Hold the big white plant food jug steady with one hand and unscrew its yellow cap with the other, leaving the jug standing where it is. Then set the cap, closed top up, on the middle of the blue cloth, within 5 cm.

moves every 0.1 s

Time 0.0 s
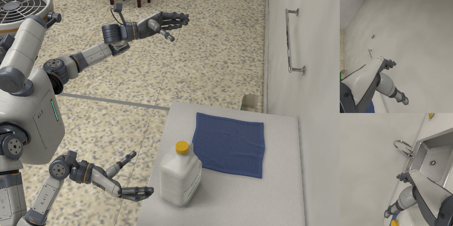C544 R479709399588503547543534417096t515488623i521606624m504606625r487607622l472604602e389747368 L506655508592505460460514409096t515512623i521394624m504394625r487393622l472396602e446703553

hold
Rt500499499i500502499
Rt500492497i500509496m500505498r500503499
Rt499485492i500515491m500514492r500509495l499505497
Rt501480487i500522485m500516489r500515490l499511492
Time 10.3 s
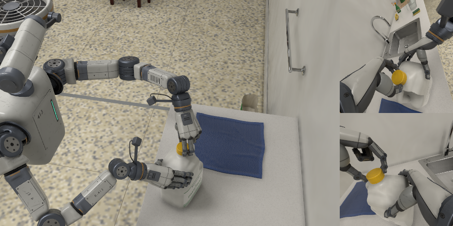C544 R504760441546561564584495445096t515488622i521614619m504613622r487613618l472602603e409751383 L512740451501600499469502595038t514477624i524423625m506424625r490458556l478459551e460709521

Rt500514502i500491503m500493501r501495501
Rt500517503i500491504r501497501
Rt500516503m500493502r500498501
hold
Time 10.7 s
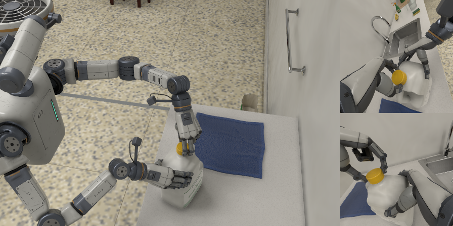C544 R504760441546561564583494445096t515490623i521612620m504612622r487612619l472603603e409751383 L512740451501600499469502595038t514477624i524423625m506424625r490458556l478459551e460709521

Rt500516503i499491503m500492502r500497501l499502499
Rt500517503i499490504
L499504501501500501500
L500509500502499502500
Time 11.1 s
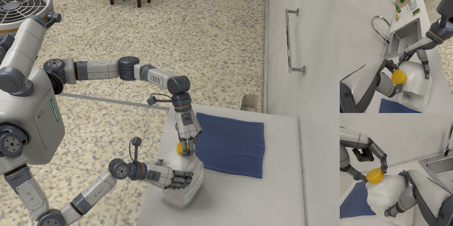C544 R504759441546561564583494445096t515491623i521613620m504612623r487612619l472605602e409751383 L512740451501600499468501595038t513478624i524423625m506425625r490458556l478459551e460709521

L500511500502496502500t507473491r500499499l500499500
L500511501502490501500
L499510502501480501500
L498510503501470501500
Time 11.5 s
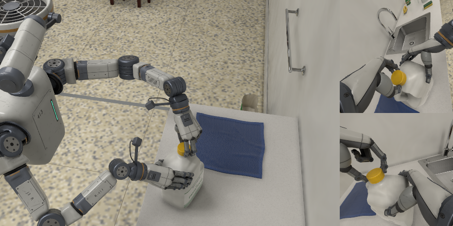C544 R504760440546561564583494445096t516491623i521613620m504613623r487613618l472605602e409751383 L512740451501600499449501586037t508477623i525425625m506425625r490457556l478458551e460708522

L499510503502464501500t512472492m500515495
L499509503502461502500t516472492
L499509502501460502500
L499508502501460501500e503493488
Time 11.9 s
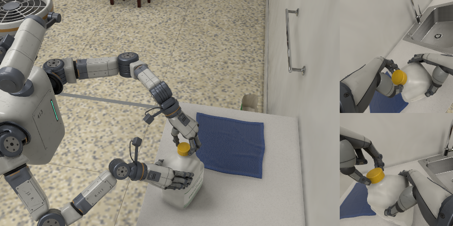C544 R504760440546561564583494445096t516491623i521613620m504613622r487613618l472605602e409751383 L512740451500600499411501546038t516478624i525424625m505427624r490457556l478458551e460706523

Rt498515502i500488504m500490502r501496501l500499500 L497508500502460501500e503491480
L497507499502461501500t506471491m500511497
L497507498501462501500
L497506498501462500500
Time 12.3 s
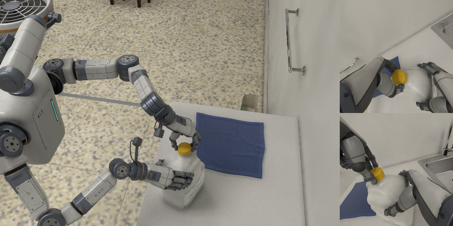C544 R504760440547561564583494444096t516492623i521613620m504613622r487613618l472604602e409751383 L512740451500600500401500490038t518479624i524424625m505428624r490457556l478458551e461703514

L497505498501461500500t503471491
L498505498501462501500
Rt496514502m501490502 L498504499501462501500
L498504499501462500500e490493456
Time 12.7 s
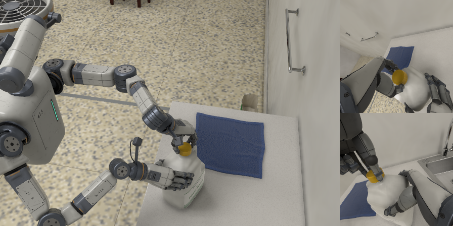C544 R504760440547561563583494444096t517492623i521613620m504613623r487613618l472604602e409751383 L511740450500600500422500438038t518479624i524424625m505428624r490457556l478458551e460702497

L499503500501466500500e487490458
L499502501501474500500t502471491
Rt495514502 L499501502501483500500t501485497i498509499m501505499
Lt500499500i500500501m500500499
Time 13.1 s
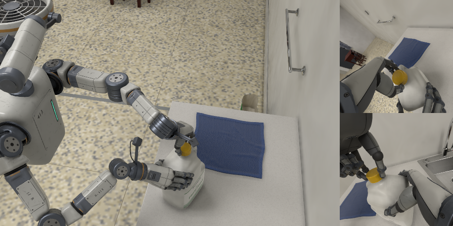C544 R504760440547561564583495444096t516491623i521613620m504613623r487612618l472604602e409751383 L511740450500600500446500416039t517479624i524424625m505427625r490457556l478458551e455699482

L500501502t501502500i500498500m500498500
Lt501503500i500496500m500496500
Lt500511500i500489500m500489501r500501502l500501501
Rt494515502i501489504 Lt498512500i500491500m501490501r500503503l501502505
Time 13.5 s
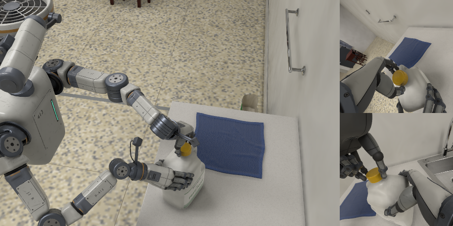C544 R504760440547561563583495444096t516492623i521613620m504613623r487612618l472604602e409751383 L511740450500600501446500416049t518485624i524419626m505422625r490457556l478458551e454699482

Li499496500m501493500r500502506l500501503
Lt498503500m501497500r500501504l501502505
L500499498500505500500t499499500l501501504
L502498495499515500500r500500502
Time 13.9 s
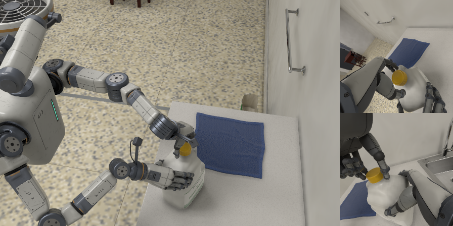C544 R504760440547561564583495444096t515492623i521613620m504613623r487612618l472604602e409751383 L511740450500600501441500419063t515493624i523414626m506415625r490459561l479461558e455699482

L503498496499525500500r500500502
L501499499499533500500r500500502l500500502
Rt495514502m501490502r501495502 L500500500499539500500r500500502
L499500501500544500500r500500502e508499549
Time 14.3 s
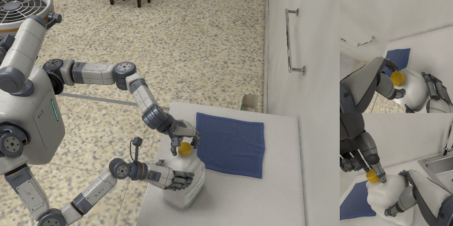C544 R504759440547561564583495444096t515491623i521613620m504613623r487613618l472604602e409751383 L512740449500600500408500460062t515492624i523414626m506415625r490460564l479461560e460699498

L499499501500548500500r500500502
L498499500499550501500
L499500500499550501500
Rr501494502 L499500501499549500500
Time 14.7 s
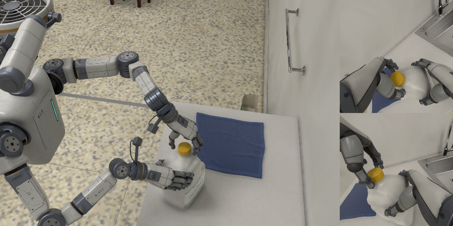C544 R504759440547561564583495444096t515491623i521613620m505613623r487612619l472604602e409751383 L512740449499600500406499533062t515492624i523414626m506415625r490460566l479461560e461701517

L500500501499547500500t500499500i500501500m500501500
L500500501500545500500e499507510
L500499501500543499500
L500499500499539499500
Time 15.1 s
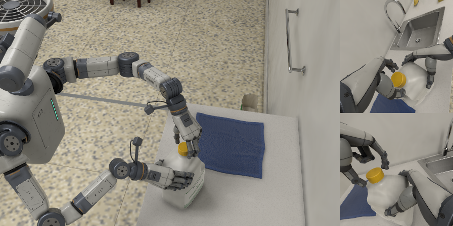C544 R504759440547561564583495444096t515491623i521613620m505613623r487612619l472604602e409750383 L512740449500600500447500585061t516491624i523415626m506416625r490460566l479461560e460705522

L499501500499531500500
L499500500500520500500
L499500501500510499500
hold
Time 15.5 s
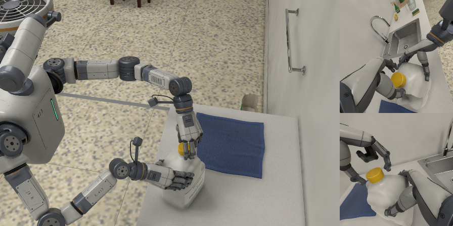C544 R504759440547561564583495444096t515491623i521613620m505613623r487612619l472604602e409750383 L512740449500600500469500595061t516491624i523415626m506416625r490460566l479461560e461707518

hold
hold
hold
hold
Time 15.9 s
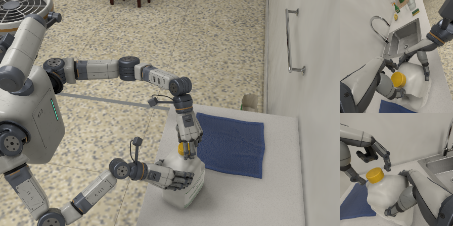C544 R504759440547561564583495444096t515491623i521613620m505613623r487612619l472604602e409750383 L512740449500600500469500595061t516491624i523415626m506416625r490460566l479461560e461707518

hold
hold
L499499502
L499499504
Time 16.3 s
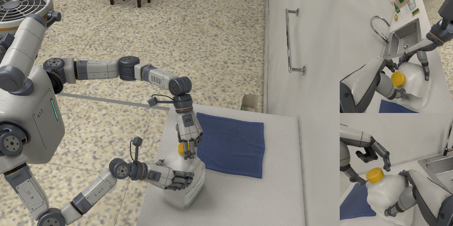C544 R504759440547561564583495444096t515491623i521613620m505613623r487612619l472604602e409750383 L512740450500600500469500595061t516491624i523415626m506416625r490460566l479461560e461707518

L499499505t499487500i500511500m500512500
hold
Rt496514502i499490504r501493502 L500500501t500490500i500510500m500505500
Lt500497500i500499499m500499499
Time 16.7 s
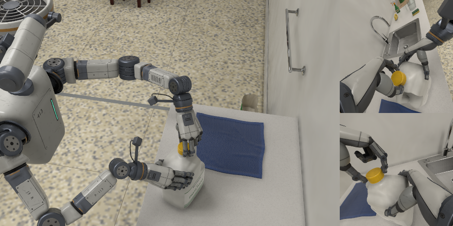C544 R504760441547561564583495444096t516491623i521613620m505612623r487612619l472604602e409750383 L512740450500600499469501595043t515481624i524423626m506423626r490460566l479461560e461707519

Lt501496499i500504499m500504499l500500499
Lt501484497i499510498m500511498r500500498l500500497
Lt502473493i498517497m500516496r500500497l501500497
Lt502471492i498518497m500516495
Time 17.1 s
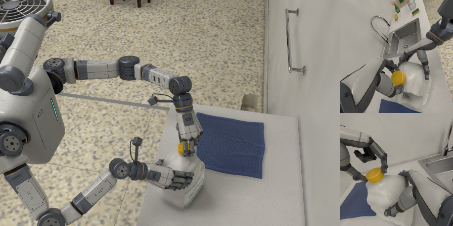C544 R504759440547561564583495444096t516491623i521613620m505612623r487612619l472604602e409750383 L512740450500600500469500595040t515480624i524424625m506425625r490460563l479461557e461707519

L499499501501496500500t503471491i498518496m500516495r500500497l501499498
L499500501501489500500t503473492i499517496r500500497l501500498
L500500501500481500500t503475493i499515497m499514496l500500498
L499500501500474500500t503478495i498513498m499513497r500500497l500500498
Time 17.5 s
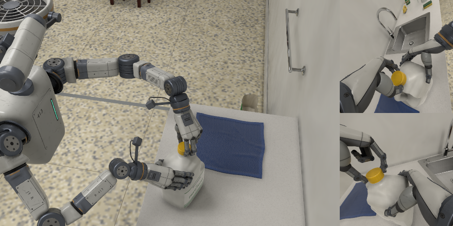C544 R504759441547561564583494444096t516491623i521613620m505612623r487612619l472604602e409750383 L512740450500600500450500587039t514480624i525425625m506425625r491460561l479460555e460706522

L499500501500469500500t503481496i498512498m499511497l500500498
L500500501500467500500t503484496i498510498m500510497r500499497l500499498
L500500501500467501500t502492499i499507499m500506499l500499498
L500500501500466501500t501491499r499499498l500499498
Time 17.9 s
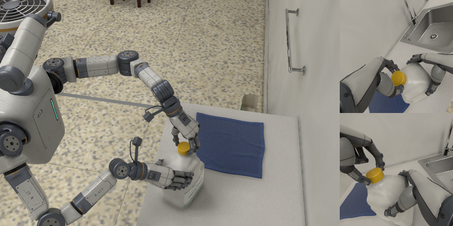C544 R504760441547561564583495444096t516491623i521613620m505612623r487611619l472604602e409750383 L512740451500600500415500553041t516481624i524425625m506425625r491459558l479459552e460704523

L499500500500466500500t500485497i499509498m500508498r499499498
L499500500501466500500t501480496i499511498m500510497l500499499
L500500501501466500500r500498499
Ri500491503r500494502 L500500501500466500500
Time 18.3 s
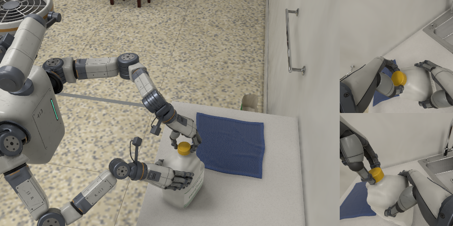C544 R504759440547561564583495444096t516491623i521613620m505612623r487611619l472604602e409750383 L512739450500600500401500511040t515481624i525425625m507426625r490458556l478458551e461702516

L500500500500466500500
L500500500500467500500
L500500501500466500500t502481496
L500500501500466500500
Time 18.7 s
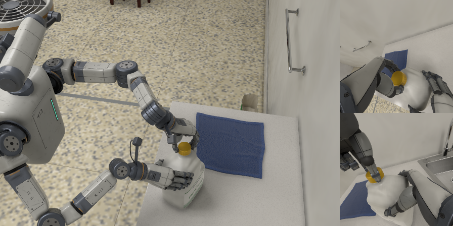C544 R504760440547561564583495444096t516491623i521613620m504612623r487612619l472604602e409750383 L512739450500600500411499455040t515481624i525426625m507426625r490457556l478458551e461701503

L500500501501467500500
L500499501501467500500t502482496i498509499m499508498
L500499501500471499500
L500500502500477499500
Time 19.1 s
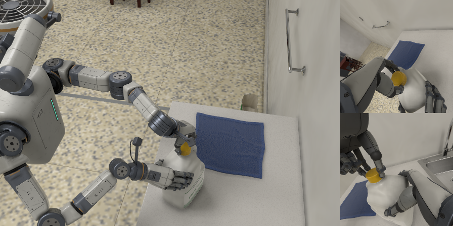C544 R504760440547561564583495444096t516491623i521613620m504612623r487612619l472604602e409750383 L512739450500600500439500420040t515482624i524426626m506426625r490457556l478458551e457700486

L499500502500486500500t501491499i499504499m500504499
L499501502500494500500t500499500i501500500m501500500
L500501501t500502500i501498500m501498500
Lt500504500i500496500m500496500
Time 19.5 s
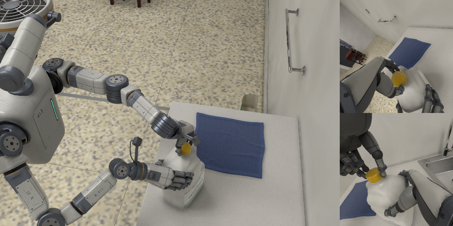C544 R504759440547561564583494444096t516491623i521613620m504612623r487612619l472604602e409750383 L512740450500600500447500415044t515484624i525425626m507425625r490457556l478458551e454700481

Lt500509500i500489500m500489500r500501502l500501501
Rr501493502 Lt500510500i499490500r500503503l501503503
Lt500506500i499494500m500493500r500501505l500502505
Lt500501500r500501503
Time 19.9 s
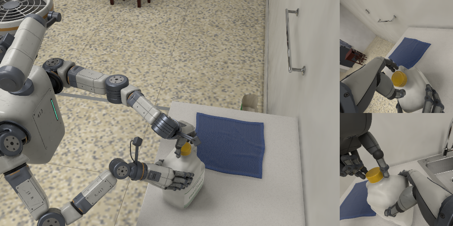C544 R504760440547561564583495444096t516491623i521613620m504612623r487612619l472604602e409750383 L512740450500600500447500415063t515493624i524415626m507415625r490459560l478461555e454700481

L500498500498502499500t500503500i500496500m499495500r500500502l500500502
L500495501495507497500r500500504l501500502
L499493503491512496500m500497500e515498543
L498493503488515494500
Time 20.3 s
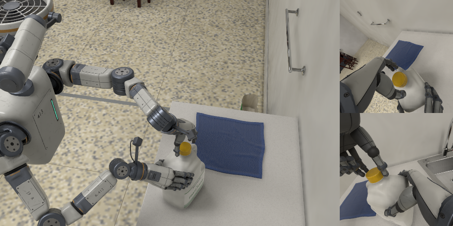C544 R504760440547561563583494444096t516491623i521613620m504612623r487612619l472604602e409751383 L512738450505599490436495423069t515496624i524411626m506411625r490459564l479461557e458700491

L497494503487518493500r500500502l500500502
L498495502485521493500
L499496502484522493500r500501501l500500502
L498498502483522492500r500501501
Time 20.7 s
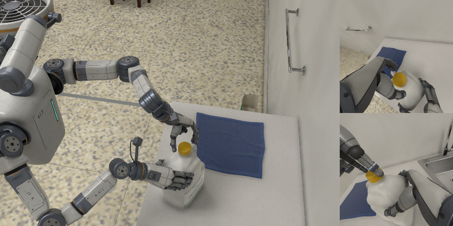C544 R504760440547561564583495444096t516491623i521613620m504612623r487612619l472604602e409751383 L512736450509593466415489449070t515496624i524411626m507411625r490459565l479461559e461703513

Rt494514502i500492503r502493503 L498500502483522491500t500495500i500504500m500504500
L499502503483522491500
L500504502483522492500t500499500i500499500m500501500
Rr501490503 L500507502484522492500t500491500i500504500m500505500r500500499l500500499
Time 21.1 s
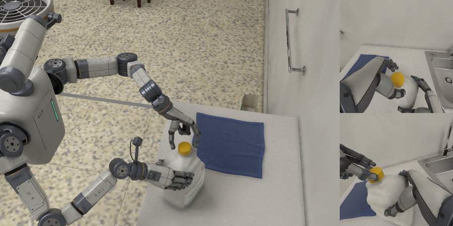C544 R504760440547561564583495444096t516491623i521613620m505612623r487612620l472604602e409751383 L512737450505581441402493482064t515492624i524413626m506414625r490460566l479461560e457713532

L500508501485521492500t500498500i500501500m500501500r499500500l501500500
L500508501487516494500t501490500i499505500m500505500r500500498l500500499
L500506501491510496500t500503500i500499500m500499500r500500501l500500501
L500503501i500499500
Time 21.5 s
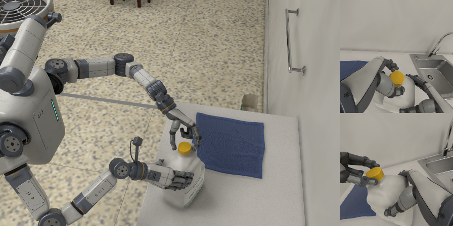C544 R504760440547561564583495444096t516491623i521613620m505612623r487611620l472604602e409751383 L512740450497571429400500504055t515487625i523416626m506417625r490460566l478461559e452720541

L500500500499501499500r500500501
hold
L499500500
L499500501t500495500i500504500m500505500
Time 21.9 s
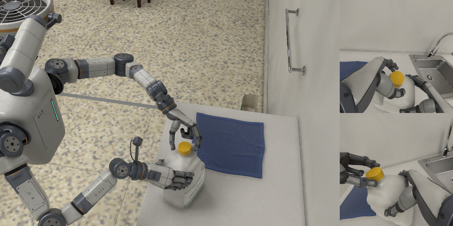C544 R504760440547561564583495444096t516491623i521613620m505612623r487611620l472604602e409751383 L512739450497570429400500504060t515491625i524415626m506416625r490460566l478461560e452720542

L499500502
L500500503t500489500i500511500m500511500
Lt500496500i500510500m500505500
Lt500496500i500505500m500500499
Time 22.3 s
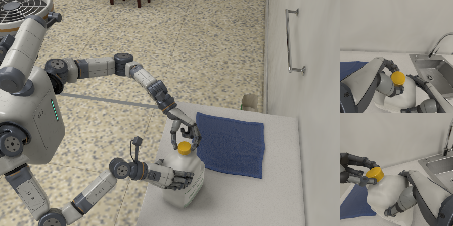C544 R504759441547561564583495444096t515491623i521613620m505612623r487611620l472604602e409751383 L512739451497570429400500504044t515483625i524424626m507423626r490460566l478461560e451720542

Lm500502499
Lt501486497i499507498m500508498r500500498l501500498
Lt502475494i499513497m499514497r500500497
L499499500500499500500t503469491i498517496m499516496r500500497l501500497
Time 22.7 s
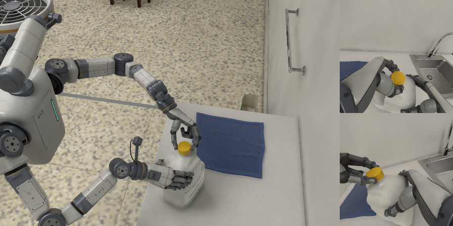C544 R504760441547561564583495444096t515491623i521613620m505612623r487611620l472604602e409751383 L512740451497570429400500504040t515480624i524425625m506424625r490460564l479461558e451720542

L498499501500495500500t503471492r500500497l501500497
L497499501500490500500m500516496r500500497
L497500500500486500500t503473493m500515496r500500497l500500498
L497500499500483500500t503475493i499514497m500514496r500500497l500500498
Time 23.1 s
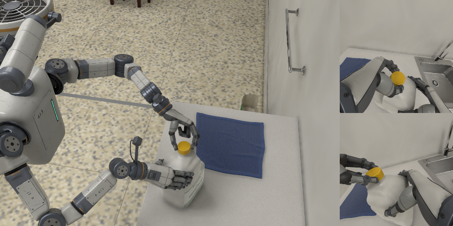C544 R504759441547561564583495445096t515491623i521613620m505612623r487611620l472604602e409751383 L512740451509571430401500487040t515480624i523426625m507425625r490460561l479461555e451721542

L497500499500482500500t502478495i499513498m499512497l500500498
L497500499500483500500t501480495i499511498m499511497r500499497l500499498
L497499499500483500500t501482496i499510498m499510497l500499498
L497499499500482501500t501483497m500510498l500499498
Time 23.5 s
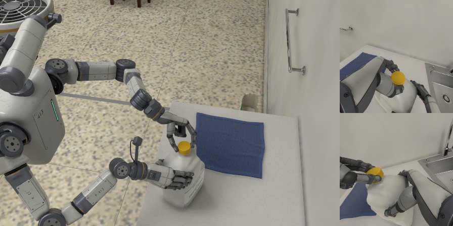C544 R504759441547561564583495444096t515491623i521613620m505612623r487611620l472604602e409751383 L512739451527570434408500462040t515481624i523426625m506425625r490459558l479460552e453724536

L497500499500482501500r500499499e507501482
L497500498500483500500t501482496l500499499
L497499498500486500500r499499499
L498498499500490500500
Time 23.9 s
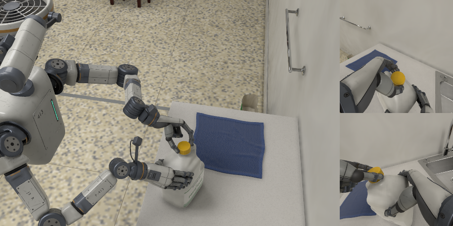C544 R504760441546561564583495445096t515491623i521612620m505612623r487611620l472604602e409751383 L512739451542570442419500441040t515481624i524426625m507424625r490459557l478459551e456724528

L499496499
L499495499t501481496r500498499
hold
Rt496515502i500493503m500491502r500492503
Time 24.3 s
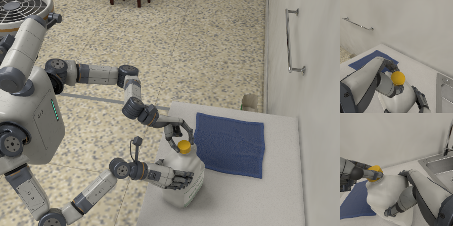C544 R504760441547561564583495444096t515491623i521613620m505612623r487611620l472604602e409751383 L512738451543570443421500439040t515481624i524426625m507425625r490457556l478459551e457724526

hold
hold
Rr501490503 L499493500
L499487500
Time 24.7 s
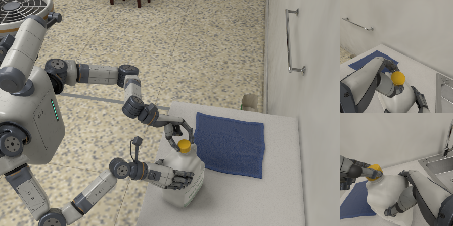C544 R504760441547561564583495445096t516491623i521613620m504612623r487611620l472604602e409751383 L512736451543570443421500439040t515481624i524426625m507425625r490457556l478459551e457723526

L502482503500499500500
Rt496511502i500494502m500493501r501492502l501499501 L506481508501497500500e503487501
Rt499504501i500498501m500498501r500498501l500501500 L515493519501496500500e500491508
Rt500499499i500501499m500501499r500501499l500501499 L524505528500495500500e495501517
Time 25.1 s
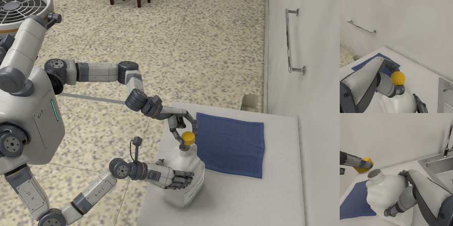C544 R504760441547561564583494445096t516491623i521614620m504613623r487612620l472604602e409751383 L516731457545571446423500436040t515481624i524426625m507425625r490457556l478459551e457719528

Rt499497498i500503498m500503498r500503498l500503498 L529514534499495500500e493505519
Rt499493497i500504497m500504497r500503498l500505497 L531517536500494500500e493505517
R499500501t500486495i500516487m500513490r500519485l498515488 L531517536500494500500t502481496m499511497e493505515
R499499499t500479488i499515486m500518484r501518485l497517484 L531517537500494499500e494503513
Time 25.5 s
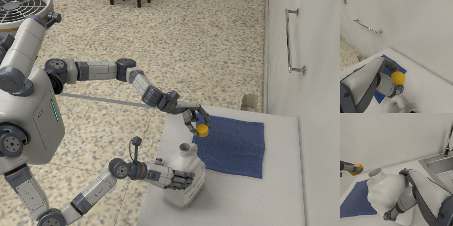C544 R503760441546561564584495445096t516480619i521625612m504623616r487624611l471615595e409751383 L530739472550571449429499430040t515481624i524426625m506425625r490457556l478459551e454721535

R497496495t502481488i500511490m500512488r501511490 L532517537500494499500
R493491490t500489491i500502498m500504495r500503496l499507492 L532517537500494500500
R487484482500502500500t499496494 L531517536500494500500
R482480474500503500500t498498497l500503497 L531517536500494500500
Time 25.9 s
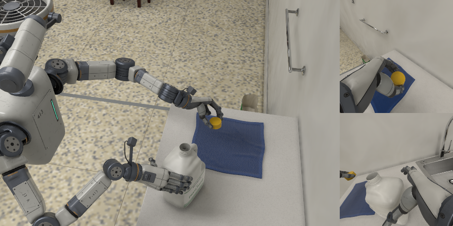C544 R499754435547561563582495444096t516465607i521630606m504631608r487631604l469624585e406749379 L544746489554571454435499424040t515481624i523426625m506425625r490457556l478459551e453723538

R480481466500506500500r500500501 L530517535500494500500
R478484460500508500500r500499501e475486474 L531518536500494500500
R478488458500509500500e472485475 L531518535500494499500
R479491457500509500500e469483476 L530518533500494499500
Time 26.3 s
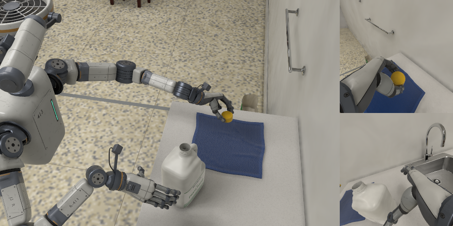C544 R490748417555561557575494434096t515464606i521630607m504630608r487630605l469625583e396744368 L558754505558570459442499418040t515481624i523426625m506425625r490457556l478459551e454724535

R481493460500509500500 L522525524501495500500t500480496
R483494464500508500500 L514532515501497500500
R488496474500506501500 L506529506
R492497483500504500500 L502522501
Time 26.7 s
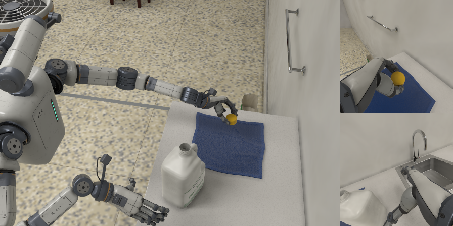C544 R484746403561561551567495426096t515464606i521630607m504630608r487630605l469625583e384737360 L563766511559571461445500417040t515481624i523426625m506425625r490457556l478459551e456726527

R496498491 L501511499
L500503499
hold
Lt501481496i499509499
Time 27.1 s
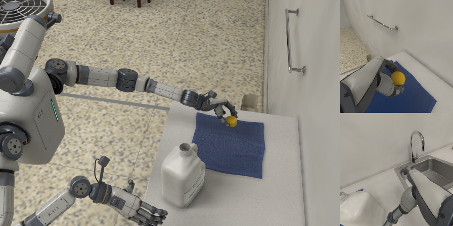C544 R483745402561561550567494426096t515464606i521630607m504630608r487630605l469625583e382736359 L563768511559571461445500416040t515481624i523426625m506425625r490457556l478459551e456727526

hold
hold
hold
L501500499t501482497m500510497
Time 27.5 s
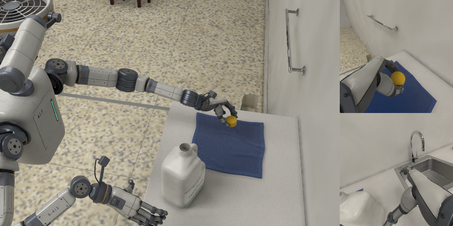C544 R483745402561561550567494426096t515464606i521630607m504630608r487630605l469625583e382736359 L563768511559571461445500416040t515481624i523426626m506425625r490457556l478459551e456727526

hold
Lt501483497i500508499
Lt501483497
Lt501484497i500507499m500509498
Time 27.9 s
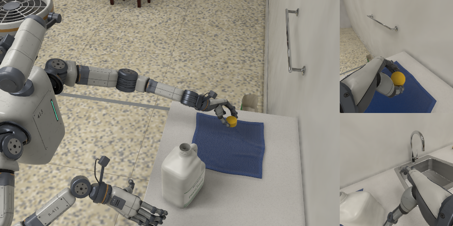C544 R483745402561561550567494426096t515464606i521630607m504630608r487630605l469625583e382736360 L564768511559571461445500416041t514482625i524426626m506425625r490457556l478459551e456727525

R500502500 L500501500m500508498
R500507500e500505499 L500506500t501485497i499506499e500504502
R500514500e501513499 L499514500e500512502
R500520500e500519500 L500520500e500519500
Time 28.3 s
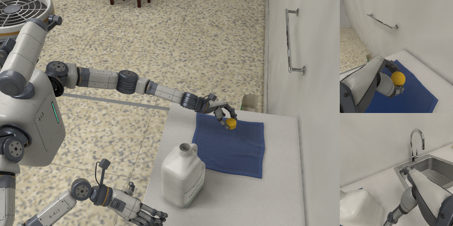C544 R483750402561561550567494426096t515464606i521630607m504630608r487630605l469625583e382738359 L564772511559571461445500416041t514482624i524426626m506425625r490457556l478459551e456730526

R500524500e499522501 L500524500t501484497e500522497
R500525500e499521501 L500524500t501482496i499507498m500509497e500521498
R500521500e500520500 L500521500e500520499
R500520500e500520500 L500520500e500520500
